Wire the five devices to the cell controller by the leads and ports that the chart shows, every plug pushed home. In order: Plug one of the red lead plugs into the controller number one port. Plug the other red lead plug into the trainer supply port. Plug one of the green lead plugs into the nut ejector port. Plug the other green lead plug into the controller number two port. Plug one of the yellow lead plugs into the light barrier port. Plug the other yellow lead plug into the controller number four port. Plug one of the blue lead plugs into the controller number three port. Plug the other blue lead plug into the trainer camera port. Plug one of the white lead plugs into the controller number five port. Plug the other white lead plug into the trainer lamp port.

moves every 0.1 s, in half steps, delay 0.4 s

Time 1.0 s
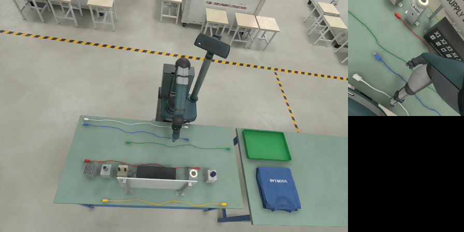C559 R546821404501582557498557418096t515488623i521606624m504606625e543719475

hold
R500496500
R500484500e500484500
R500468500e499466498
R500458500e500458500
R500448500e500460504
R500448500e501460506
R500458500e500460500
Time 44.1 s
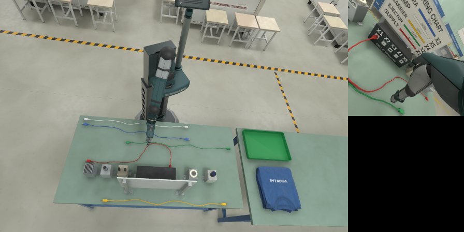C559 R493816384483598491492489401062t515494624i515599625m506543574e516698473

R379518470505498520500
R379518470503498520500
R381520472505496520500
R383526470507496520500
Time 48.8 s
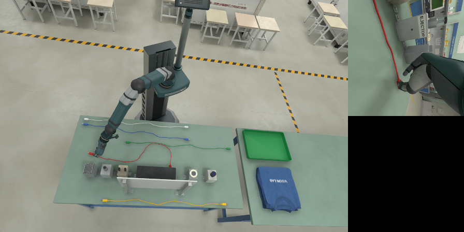C559 R402845366443582502496500400010t515528623i516563624m506543573e474744446

R500498500
R500500500500500500500
hold
R498502500500502498500
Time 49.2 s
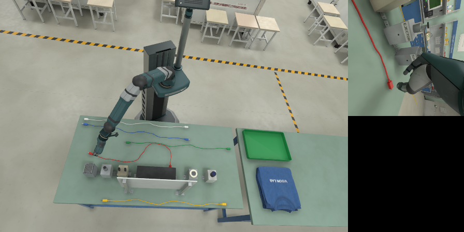C559 R404836365446584503494500400017t515525624i515569626m506543575e476738448

R484514501498510492500
R468530502497518484500
R460538502497524480500
R460540500497524480500
R468542502497518484500
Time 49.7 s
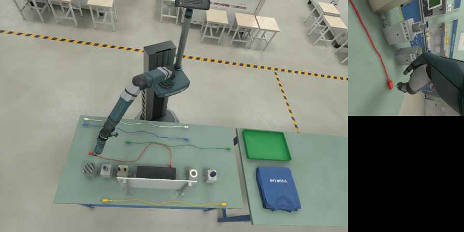C559 R402837365448585505491500400017t515524624i515569626m506543575e475740447

R476544503496512490500
R486536501498506496500
R492526502
R498514502
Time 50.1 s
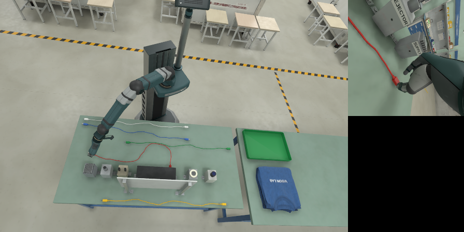C559 R395845365462592510476500403017t515524624i515569626m506543575e471750446

hold
R500502500500500500500
hold
Ri500500499
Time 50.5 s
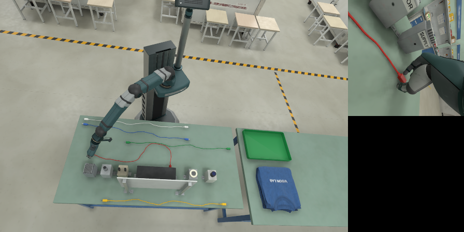C559 R392852366465593511472500404017t515524624i515569626m506543575e468759446

Rt500504501i500494500
hold
Rt500504500i500495500
Rt500506500i501493500
Rt500506500i501493500
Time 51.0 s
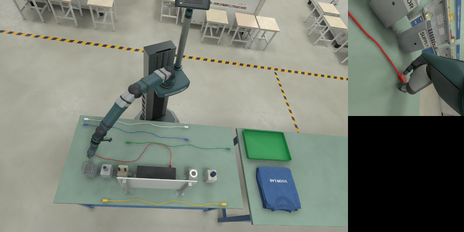C559 R392852366465593511472500404017t515524624i515569625m506543575e468759446

hold
Rt500505500i501492500
Rt500502499i500495499
Rt500505498i501493497m500500498
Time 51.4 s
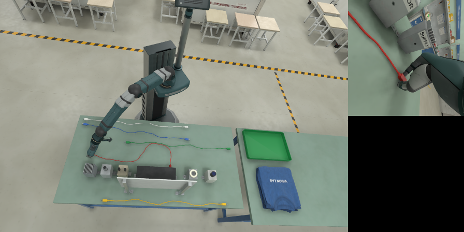C559 R392852365465593511472500404008t515530625i515562626m506543574e468759446

R502504502502492506500t501505498i501494497m500500497
R504504502503484514500i501496497m500500497
R504506502505478522500m500500497
R504506500505476526500
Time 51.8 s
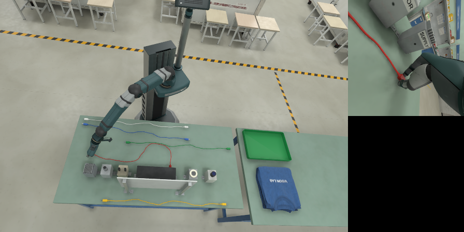C559 R393852365465593510472500404004t515532625i516558627m506543574e468759446

R506506502505476528500t500504499m500500497
R506506502505478528500
R504506500503484524500
R504506500501488518500
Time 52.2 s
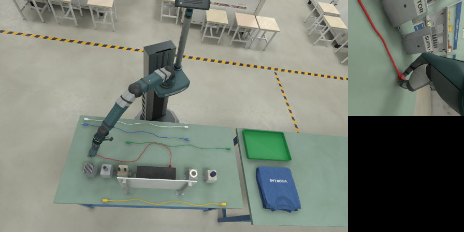C559 R393852366452587507484499401004t515532624i516558626m506544571e469757446

R502504500502494510500
hold
hold
Rt501513496i502487496
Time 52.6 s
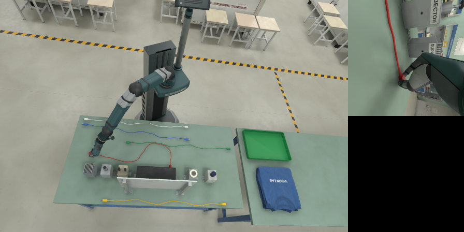C559 R393852366435576501498499400004t515532624i516558625m506544569e470755445

Rt503524491i504476490m500500499
Rt505535484i507466482m500501498
R502500502i507466481m500500497
R502478504m500500497
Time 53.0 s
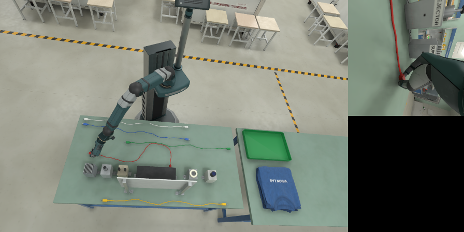C559 R393852366433574500500500400004t515532624i516558625m506544569e470754445

R500450506m500500497
R499434516t504528488i505472486
R501436528500502500500t503521492i504479491m500500497
R500444532500504500500t503517494i503482493m500501498
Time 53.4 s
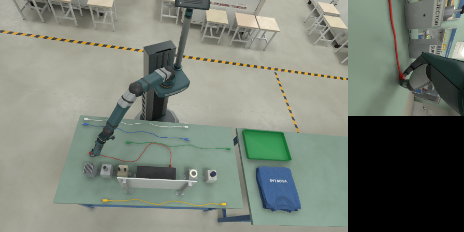C559 R393851366433575500500500400002t515534624i516557625m506544566e470752446

R500454532t504521492i504478491
R499474522t504520493i504479492
Rt503515495i503483493
hold
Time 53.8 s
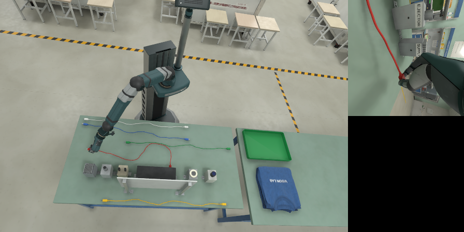C559 R393839370433574501499500400002t515534624i516558626m506544563e472743449

Rt502516495
hold
hold
hold
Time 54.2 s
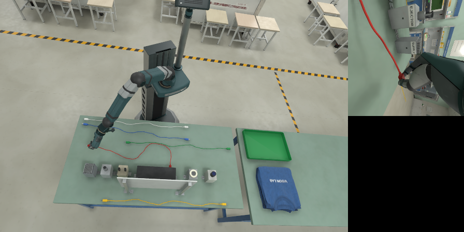C559 R393834374433574502498500400003t515533624i516558626m506545562e473737452

R504500498508492506500
R508502496517480513500
R510504492525472519500
R510506492529468523500
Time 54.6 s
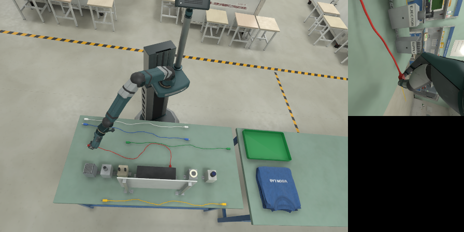C559 R393834374433574502498500400003t515533624i516557625m506545562e473737452

R512506493531466523500
R512506493533464524500
R510504494531464523500
R510506494529464523500
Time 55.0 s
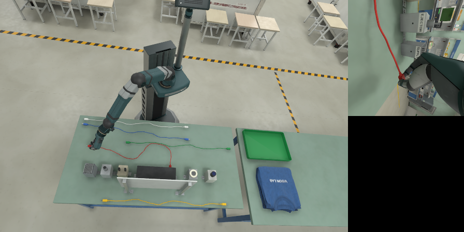C559 R394834373425566501512515402003t515533624i516557625m506545562e474737451

R510506494529464523500
R512504495531464523500
R510504496529462523500
R510504496529462523500
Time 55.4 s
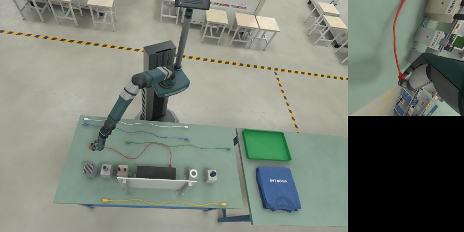C559 R396835371414551493532542415003t515533624i516557625m506545562e475737449

R508506496529462523500
R508504494527462523500
R508504496527462521500
R508504496529462521500
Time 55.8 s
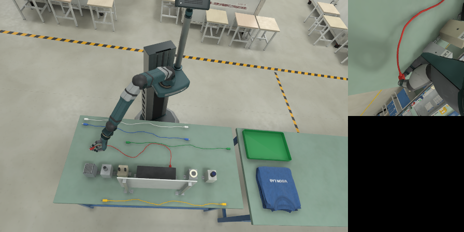C559 R399836369410538478543566438003t515533624i516557625m506545562e476738448

R506502496527462521500
R506504494525462521500
R505516486521468517500
R503528476518476511500
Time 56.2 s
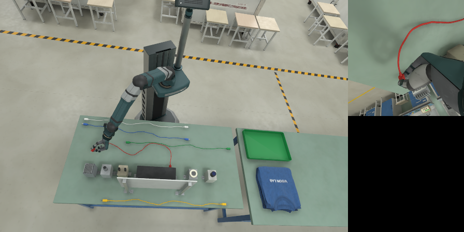C559 R401836368414529459544584468003t515533624i516557625m506545562e477738448

R501532474510486504500
R501526478
R501516486
R500508492
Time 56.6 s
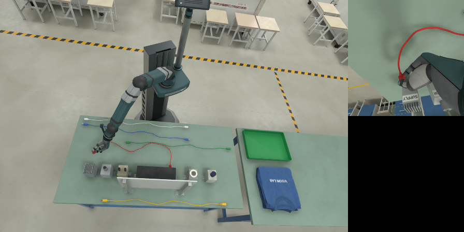C559 R403840363424527441536593496003t515533624i516557625m506545562e476742446

R500504496500500500500
R500502498
hold
hold
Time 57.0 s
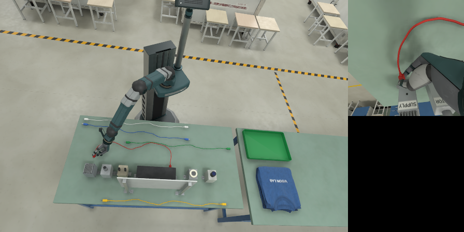C559 R403844360425527440536593498003t515533624i516557625m506545562e476746444

R501494482502500498500
R502488464502498496500
R500486460502500496500
R502490466502500496500
R501492476
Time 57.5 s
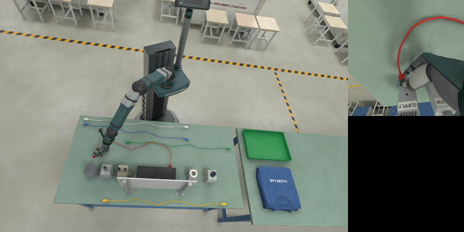C559 R403844359425528440536593498003t515533624i516557625m506545562e476748443

R501498482t502517494i503485494
R501500486500500500500
R501500488
R501498488500500500500
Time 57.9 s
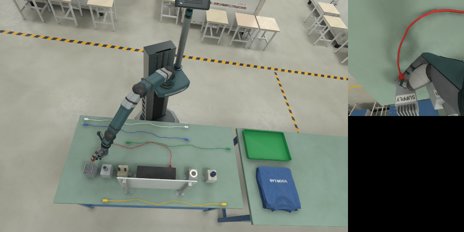C559 R403842352427531440539592500003t515533624i516557625m506545562e476752441

R500498490
R500498494500500500500t502518494i502482493
R500498494t502521492i503478491
Rt502525490i504475489
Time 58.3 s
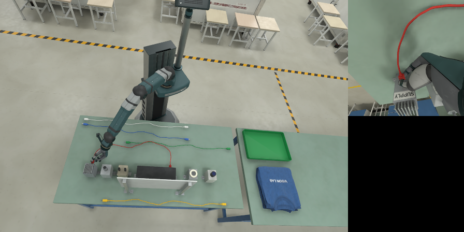C559 R403842349427531439539592500003t516534624i517558626m506545562e477755440

Rt503528488i506472487
Rt503531486i506469484
Rt503534483i507466481
Rt503533484
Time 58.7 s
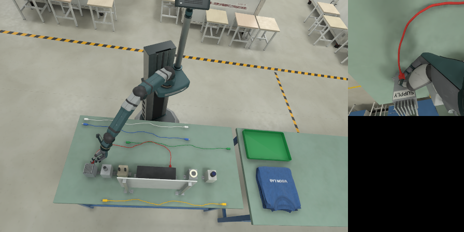C559 R403842347427532440540592500003t516534624i516558626m506545562e477756439

R498498494
R496496490500500500500
R499494486
R499494484
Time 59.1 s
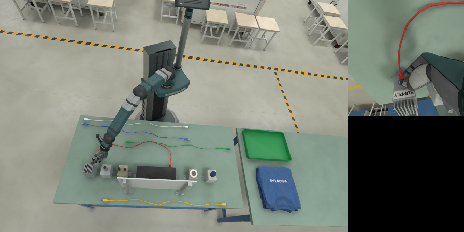C559 R403842347427532440540592500002t516535624i516558626m506545562e477756439

R499492482498500500500
R497492480
R497494480
R499496486
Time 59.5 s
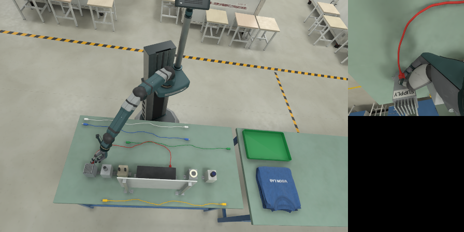C559 R403841347427533440541591501002t517535624i516558626m506545562e477757439

hold
R499496486
hold
hold
